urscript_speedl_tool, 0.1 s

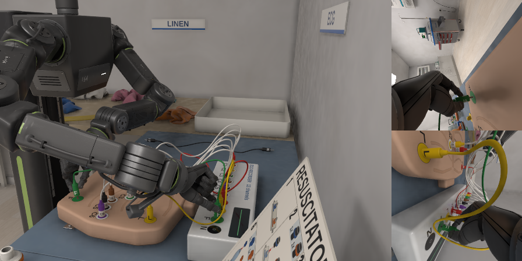R 40 337 574, 75 66 -3, 5 -2 100, 1, tips 14 30 105, 14 49 106, 6 37 53, -8 36 48, -18 35 43. L -285 358 695, 22 63 -75, 96 2 29, 1, tips 10 -29 104, 17 -48 107, 6 -37 54, -9 -36 48, -18 -35 43. Base. Camera 431, 0 30 95, 100 0 0

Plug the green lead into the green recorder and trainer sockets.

speedl(in_tool([0.007, 0.001, 0.008, 0.00, 0.00, 0.00]), a=5) # right
rq_move(255) # right
set_thumb([0.004, 0.030, -0.020]) # right
set_index([0.008, -0.025, -0.020]) # right
set_middle([0.000, 0.000, 0.000]) # right
set_ring([0.000, 0.000, 0.000]) # right
set_little([0.000, 0.000, 0.000]) # right
speedl(in_tool([0.000, 0.003, 0.006, 0.00, 0.00, 0.00]), a=5) # left
rq_move(255) # left
set_thumb([0.007, -0.025, -0.021]) # left
set_index([0.006, 0.029, -0.029]) # left
set_middle([0.000, 0.000, 0.000]) # left
set_ring([0.000, 0.000, 0.000]) # left
set_little([0.000, 0.000, 0.000]) # left
set_base([0.000, 0.000, 0.00])
